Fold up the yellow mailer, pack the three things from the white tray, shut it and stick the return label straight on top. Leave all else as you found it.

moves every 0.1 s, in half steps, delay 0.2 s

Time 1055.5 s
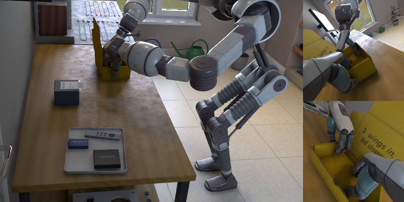C528 R465706741501600499420500440038t524530653i530588655m506590655e519624864 L470708702496599515528515405003t522451651i531428654m506427653e569653606

R518398492494508498500e505454508
R542436486488520493500 Lt504470486i499522491m500510496
R559474484480528490500 Lt505469485i500523490
R565490481478532490500t499499500
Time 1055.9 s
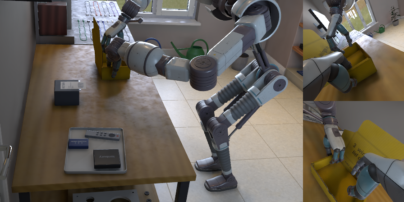C528 R470686739502600495416499445041t522528653i530589655m506590655e520616867 L471708702496599515528515405003t521450651i530427654m506427653e569653606

R570500479478532490500 Lt504468484i498524490
R570502477478532490500e504522506 Lt504467483i497524489m501511495
R561504461483524494500e489520483
R547508430491512497500e463518444 Lt505465482i497525489
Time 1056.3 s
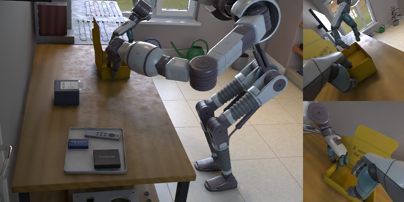C528 R484684734506597478406498466042t521527653i530589655m506590655e522621869 L470708702496599515528515405003t522451651i532428654m506427653e569653606

R537514405e445516411 Lt508465482i504526489
R534518397e443516400 Lt509464481i505527488m500512494
R526512418
R513506458 Lt509463480i505528487
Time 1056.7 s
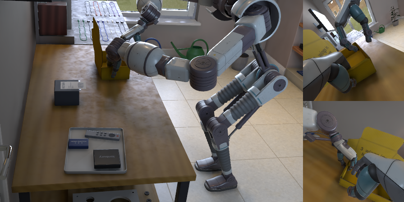C528 R493686717506596474404499471042t521527653i530589655m506590655e513624855 L471708702496599515528515405003t519450650i524428654m506427653e569653606

hold
Lt509462479i503529486m501513494
hold
Lt509460478i501530486
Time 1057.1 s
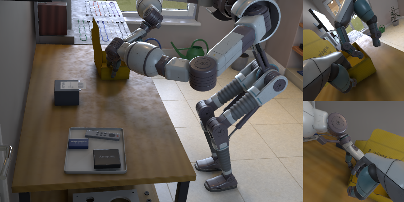C528 R495687712506596474404499471042t521527653i530589655m506590655e510625849 L470708702496599515528515405002t520450650i527428654m505427653e569653606

R499502502 Lt508462479i501529486
R495504509500502500500 Lt507468484i501525489m501511495
R493510514 Lt504473488i499520492m501508496
R493516512500502500500 Lt501479491i496515494m501506497
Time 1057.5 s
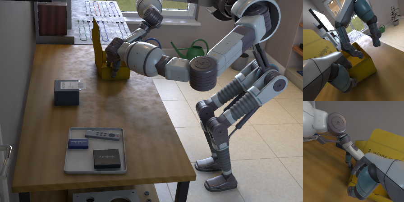C528 R494687713506596474404499472042t521527653i530589655m506590655e510626850 L470708701496599515528515405002t523450651i533428654m506427653e569653606

R498520506 Lt499485495i493509497m500506498
R499522502 Lt501489496i496508497m500505498
R500522500 Lt502491497i499507497
R499522502e501506498 Lt502492498i499507498m500504499
